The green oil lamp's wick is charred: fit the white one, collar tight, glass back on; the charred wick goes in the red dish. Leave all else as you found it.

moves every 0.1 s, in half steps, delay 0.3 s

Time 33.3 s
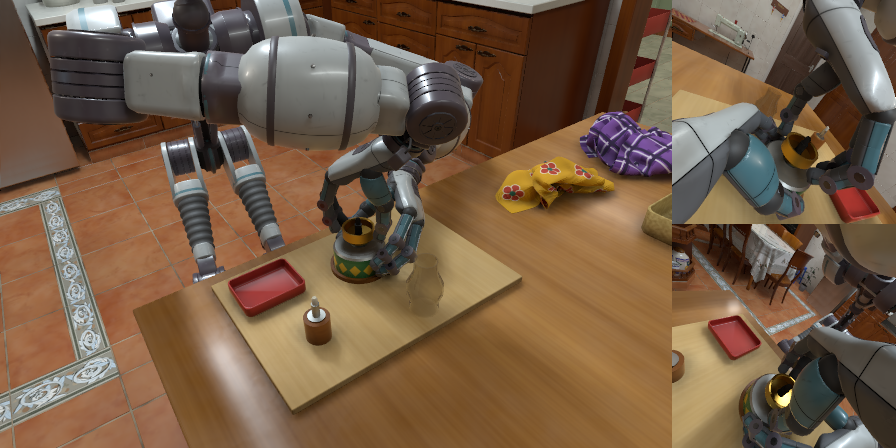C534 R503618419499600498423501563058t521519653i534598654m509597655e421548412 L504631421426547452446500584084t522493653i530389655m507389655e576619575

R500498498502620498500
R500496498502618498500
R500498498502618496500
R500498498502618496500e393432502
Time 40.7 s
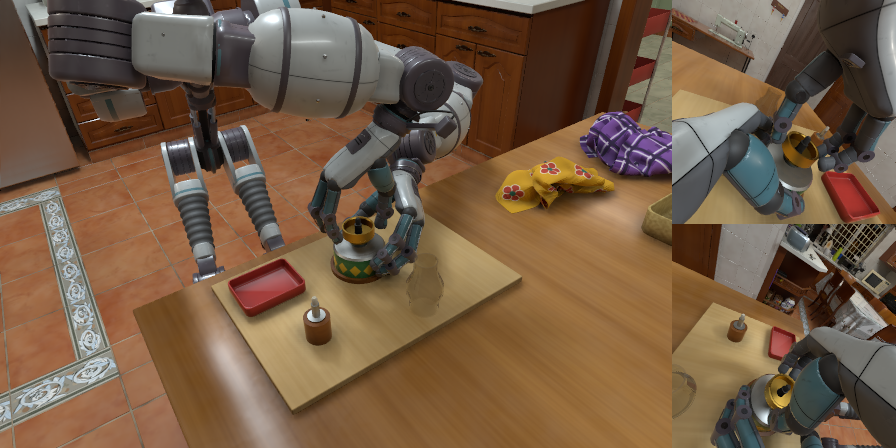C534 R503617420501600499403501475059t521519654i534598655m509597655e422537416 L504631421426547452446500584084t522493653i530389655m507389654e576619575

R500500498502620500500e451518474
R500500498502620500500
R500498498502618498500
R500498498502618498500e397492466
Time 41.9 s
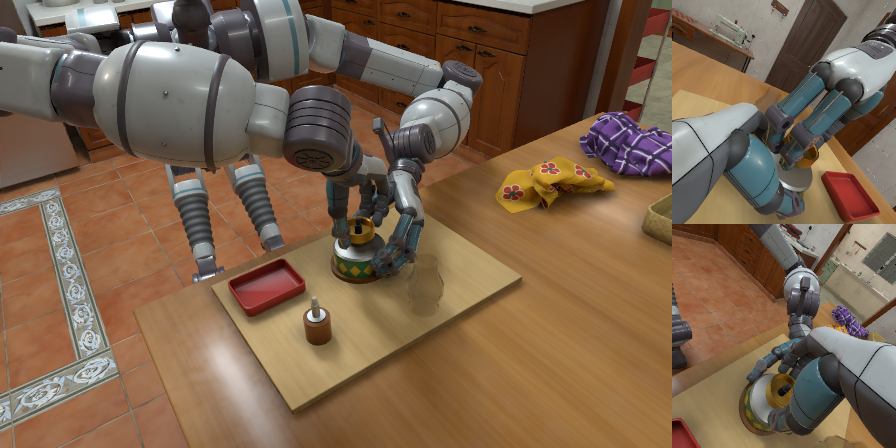C534 R503617419498600500567502575059t521519654i534598655m509597655e384538403 L504631421426547452446500584084t522493653i530389655m507389654e576619575

R500500498500508498500
hold
Rt500503500i500497500m500497500
Rt500505500i500495500m500495500
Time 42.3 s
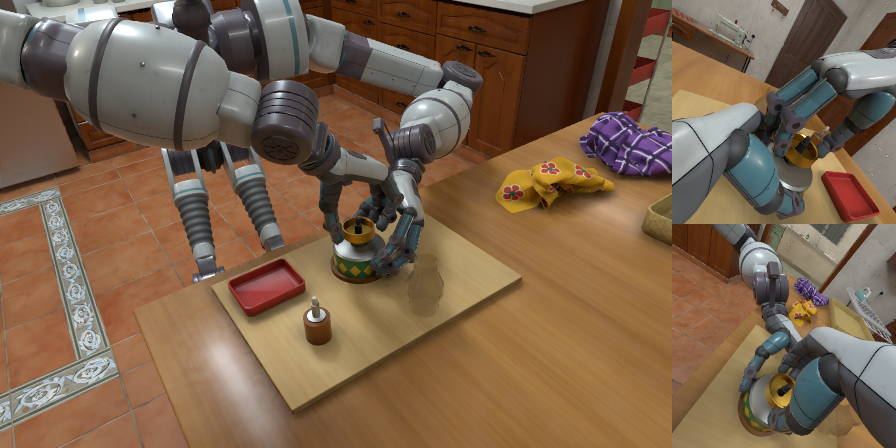C534 R503617419499600500587501549059t521519654i534598655m509597655e377527407 L504631421426547452446500584084t522493653i530389655m507389654e576619575

Ri500494500m500495500
Rt500505500i500494500m500495500
Rt500499500i500494500m500495500
Rt500501500i500498500m500499500
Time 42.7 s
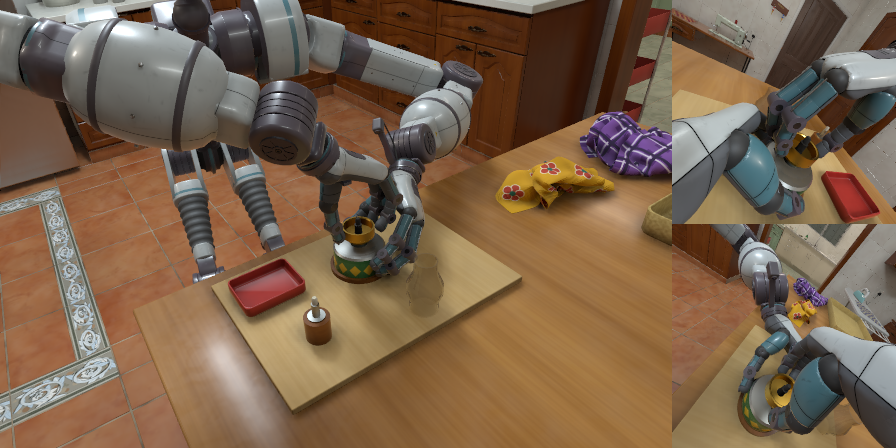C534 R503617419500600500587500549054t521521654i534595655m509595655e376527407 L504631421426547452446500584084t522493653i530389655m507389654e576619575

Rt501508499i499496499m500497499
Rt501516497i499494498m500495498
Rt501520496i499491498m500492497
Rt501518497
Rt501518497i499489499m500491498
Ri499489498
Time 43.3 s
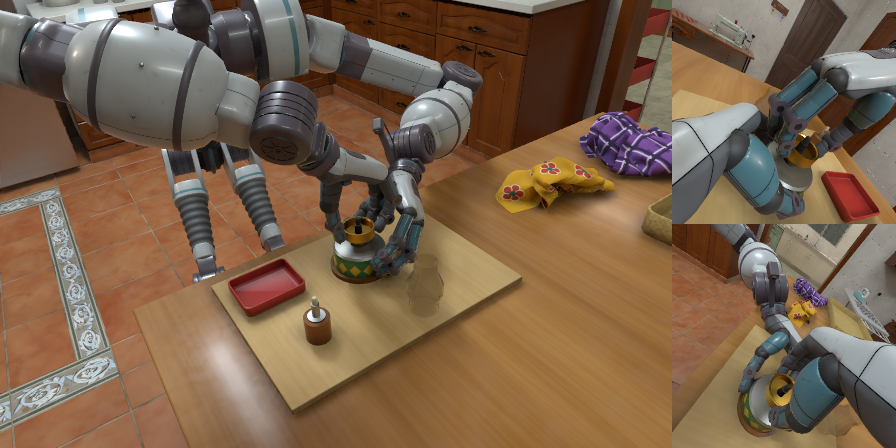C534 R503617419500600500587500549047t521523653i534591655m509591654e376527407 L504631421426547452446500584084t522493653i530389655m507389654e576619575

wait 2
R500500500500486500500
R500500500500464500500
R500500500500432500500
R500500500500404500500e569584480
R500502500500386500500
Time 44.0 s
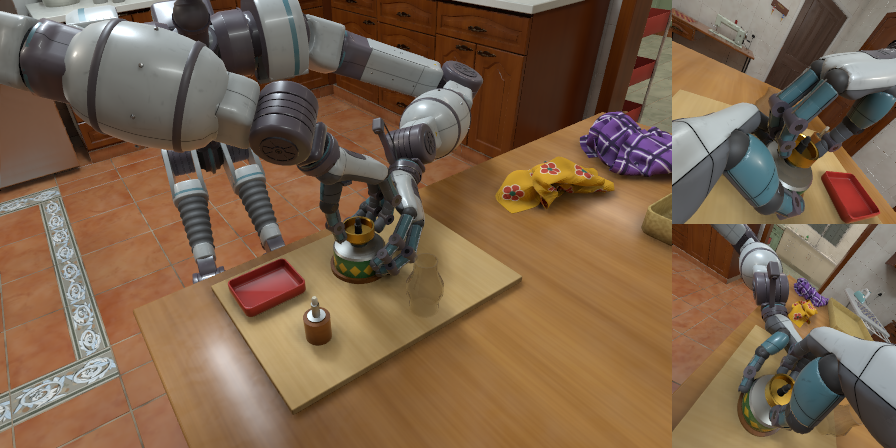C534 R503617419500600500585500552046t521524653i534591655m509590654e376528406 L504631421426547452446500584084t522493653i530389655m507389654e576619575

R500502500500380502500 Lt497483499i500511500m499508500
R500500500500380502500
R500500500500382502500e622520528
R500502502498382502500t503518496
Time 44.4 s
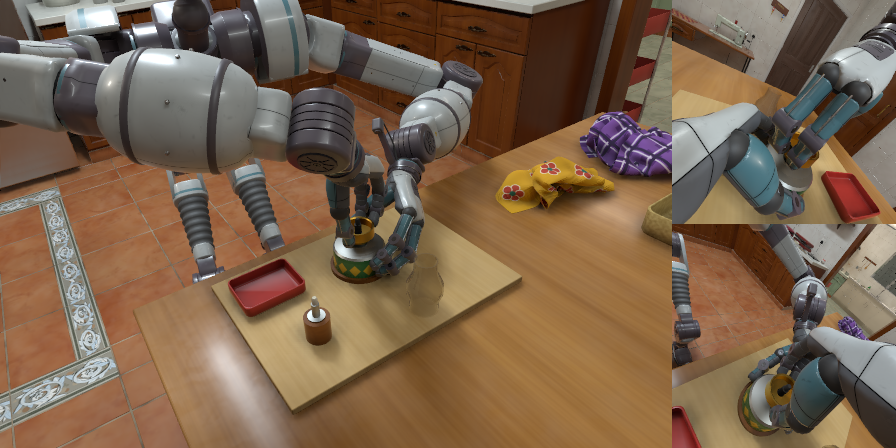C534 R503617419501600500550500586046t521524653i534591655m509591654e387543402 L504631421426547452446500584084t522493653i530389655m507389654e576619575

R500502502496380504500
R500502500496380504500
R500500500496380502500e567480534
R498500500496380502500
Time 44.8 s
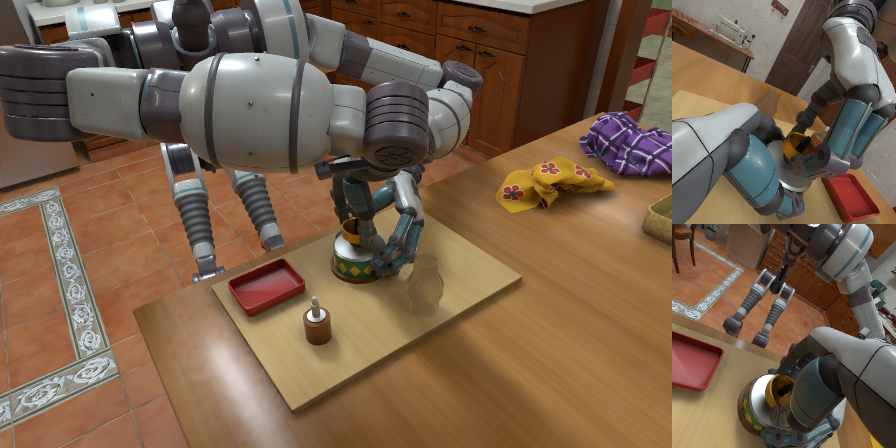C534 R503617419502600501460500592046t520524653i534590655m509591655e409549407 L504631421426547452446500584084t522493653i530389655m506389655e576619575

R498500500496380502500e522458523
R498500498496382500500e506442519
R498500498496382500500e490422519
R498500498496380498500e471430509
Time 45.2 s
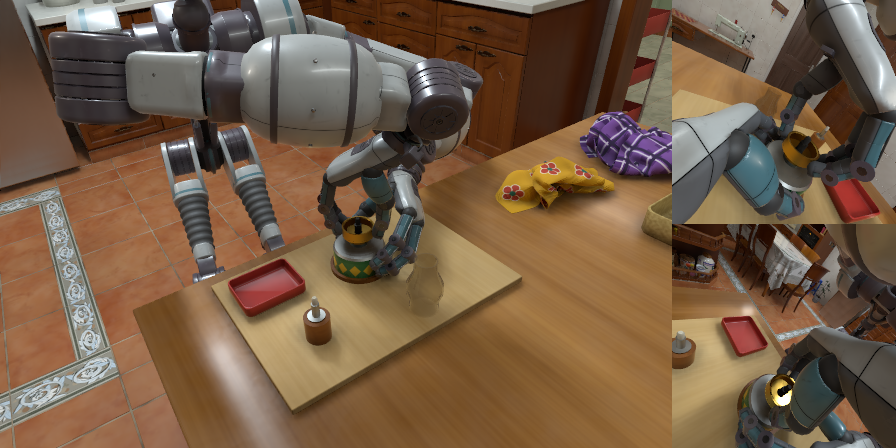C534 R503617419501600501409500542046t521523653i534590654m509590654e422547413 L504631421426547452446500584084t522493653i530389655m506389655e576619575

R498500498498380498500
R498500498498380498500e435458486
R498500500498380498500e418478474
R498500500498380496500
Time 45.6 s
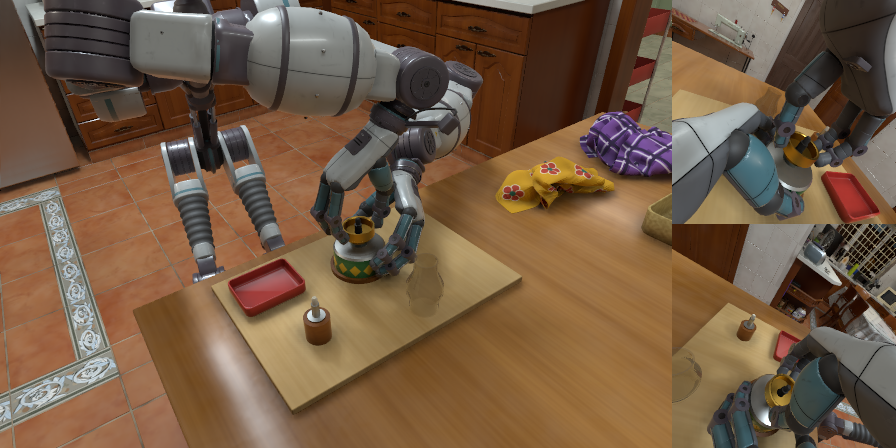C534 R503617419500600500408500461046t522523653i534590654m509589654e421535416 L504631421426547452446500584084t522493653i530389655m506389655e576619575

R498500498500382496500
R498500500502382496500
R498500500502380496500
R498500500502386496500e373528469
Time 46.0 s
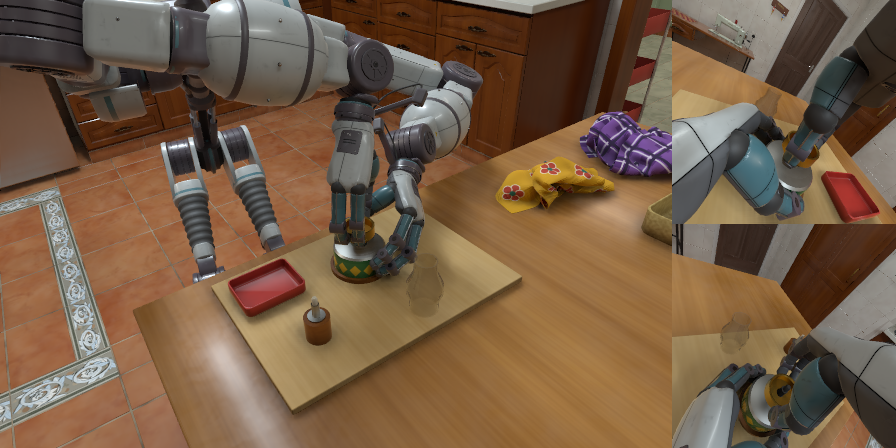C534 R503617419499600500477499403046t522523653i534590654m509589654e405530411 L504631421426547452446500584084t522493653i530389655m506389655e576619575

R496500500502394496500
R498498502502414496500t500512498i499494499m500496499
R498500500502450496500t500502500i500499500m500499500
Rt499499500i500499500m500500499e480506498
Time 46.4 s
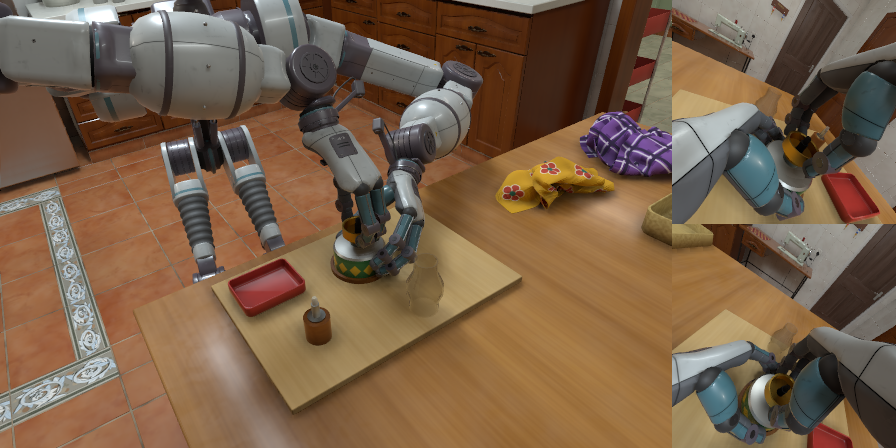C534 R503617419499600499555500416046t523523653i534590654m509589654e382533405 L504631421426547452446500584084t522493653i530389655m506389655e576619575

R500500502504500498500t499499500i500499500m500500499
R500500502502508498500t499499500i499500500m500501500
R500500502502520498500t499499500i500501500
R498500502502538500500t500495500i500504500m500504501
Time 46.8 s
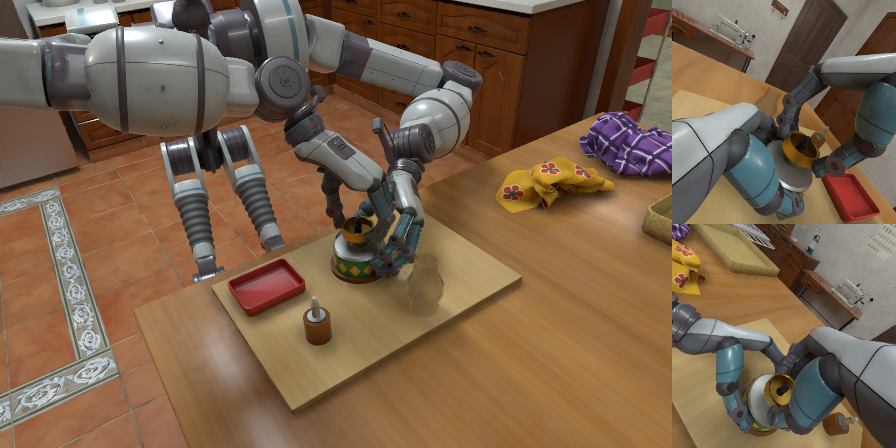C534 R503617419500600499583500445048t524522653i535592655m509591654e372537403 L504631421426547452446500584084t522493653i531389655m506389655e576619575

R500500502502568502500t499496500i500505500m500506500e561472513
R502500500500594502500t499498500i499505500m500507500
R504500502498610502500i499503500m500503500
R504502500498616502500i499500500e621478530
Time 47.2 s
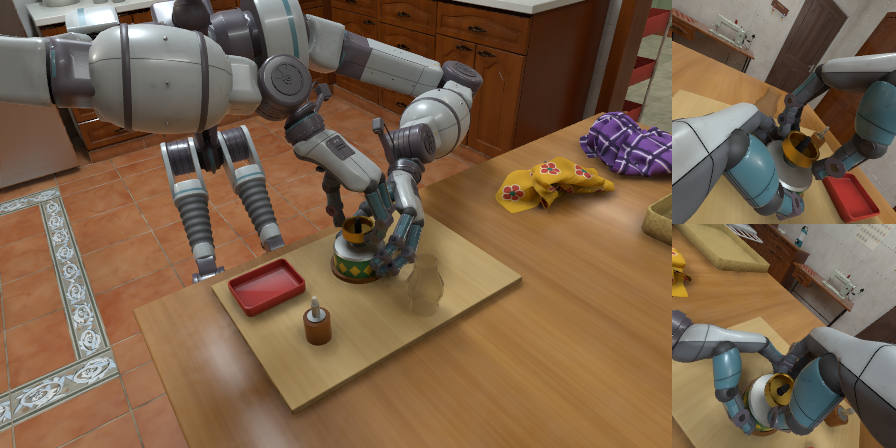C534 R502617419501600501575500434052t523521653i535594655m509593655e374536403 L504631421426547452446500584084t522493653i531389655m506389655e576619575

R502500500500618502500i500499500m500499500
R502500500500618504500
R502500500500618504500e611514533
R502502500500618504500e602490544
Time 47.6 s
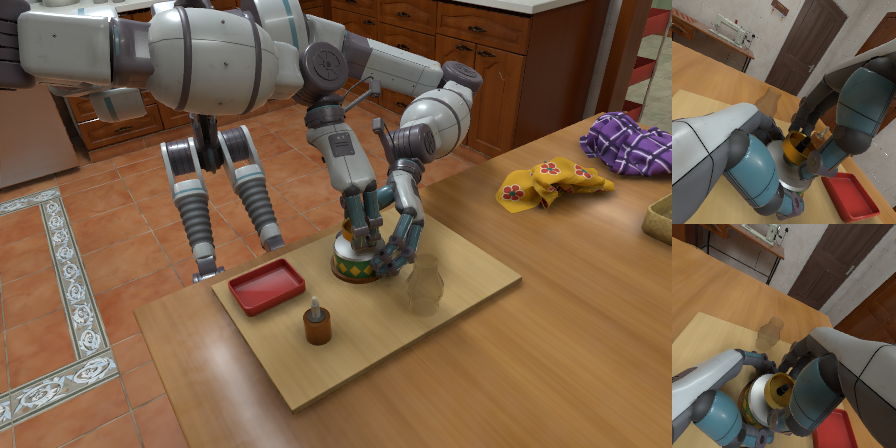C534 R503617419501600501514501401060t522518653i534599655m509598655e393532407 L504631421426547452446500584084t522493653i530389655m506389655e576619575

R502500500500618504500e588490542
R502498502500618504500e564524522
R502500500500618504500e543568497
R502504498502618502500e526582485
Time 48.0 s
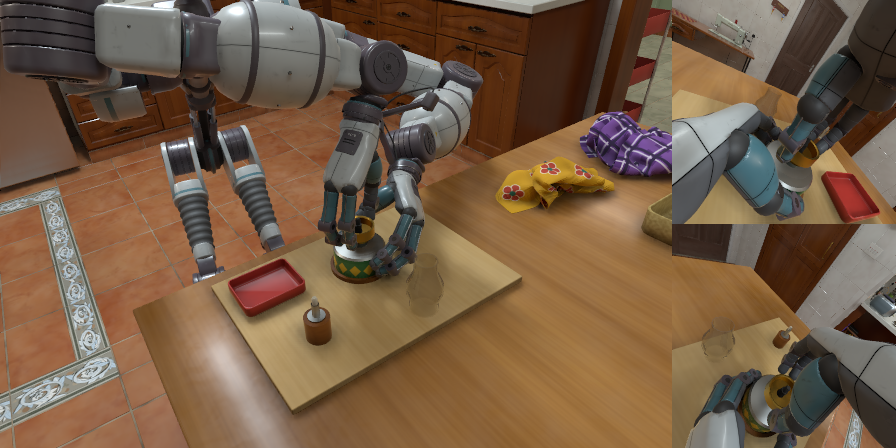C534 R503617419502600500437501422059t522518653i534598655m509598655e414532414 L504631421426547452446500584084t522493653i530389655m506389655e576619575

R500504498502620502500
R500502498502620502500
R500500498502618502500
R502500498502618500500e455518475
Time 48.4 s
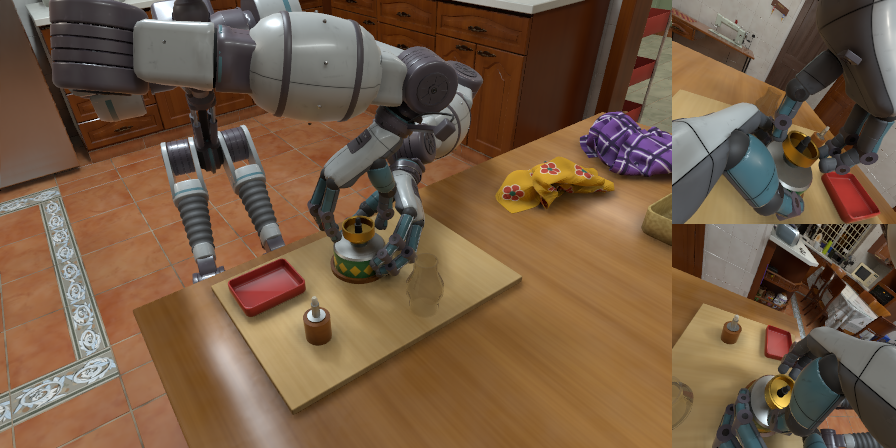C534 R503617419501600499400501493059t522518653i534598655m509598655e423541415 L504631421426547452446500584084t522493653i530389655m506389655e576619575

R500500498502618498500
R500500498502620498500
R500500498502620498500e399494464 Le500500498
R500498498502620498500
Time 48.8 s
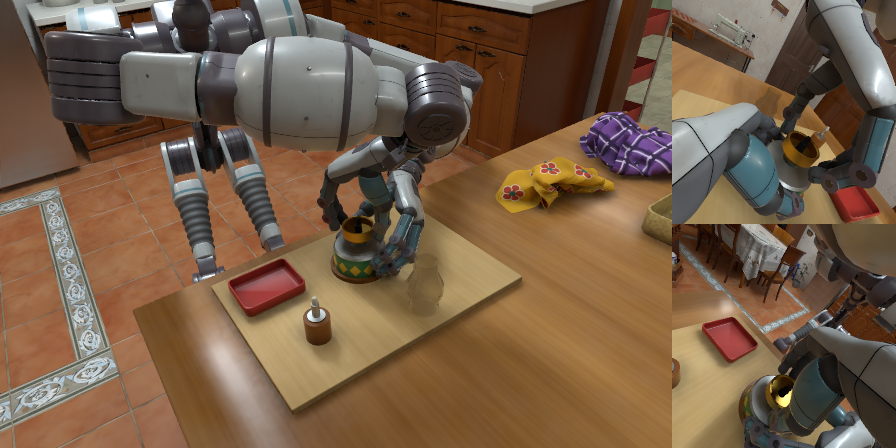C534 R503617419499600499420500560059t522518653i534598655m509598655e419548411 L504631421426547452446500584084t522493653i530389655m506389655e576619575

R500496498502618498500
R500498498502618496500e383454486 Li499511501m501508500
R500498498502618496500
R500496500502612496500
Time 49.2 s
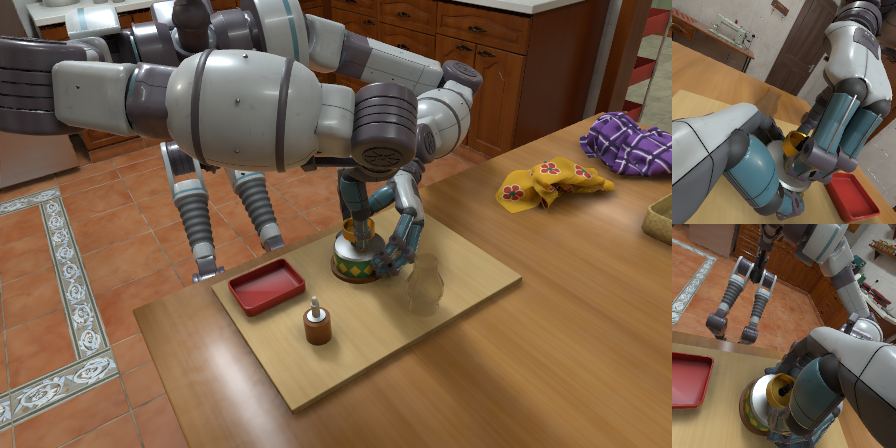C534 R503617419498600498490502599059t522518653i534598655m509598655e401546405 L504631421426547452446500584084t522493653i530389655m506389655e576619575

R500496500503586494500
R500498498501556494500
R500500498500528496500
hold
